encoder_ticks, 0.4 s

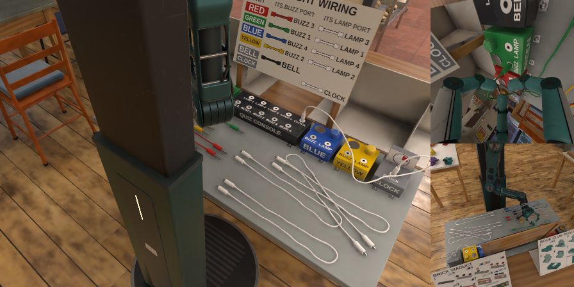R joints -57 -17 98 -74 -61 -47, 379 204 117, 62 38 -69, -73 60 -33, 23, tips 0 -20 137, 17 10 136, -17 10 136. Torso joints 789. Base. Camera -417 -411 781, 57 43 -70, 60 -80 1
1401,1860,3160,1204,1350,1514,23,0,-20,137,17,10,136,-17,10,136,789,0,0,2048

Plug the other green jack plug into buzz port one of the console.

1401,1862,3152,1201,1352,1521,23,0,-20,136,17,10,136,-17,10,136,805,0,0,2048
